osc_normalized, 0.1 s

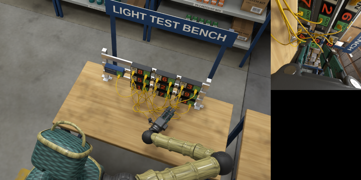R 680 -444 1011, 84 -54 0, 0 0 100, 40. Base. Camera -191 -264 2591, 54 4 -84, 11 -99 3

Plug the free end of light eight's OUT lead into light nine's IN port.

[-0.071, 0.017, 0.017, 0.015, -0.004, 0.000, -0.43, 0.000, 0.000, 0.000]
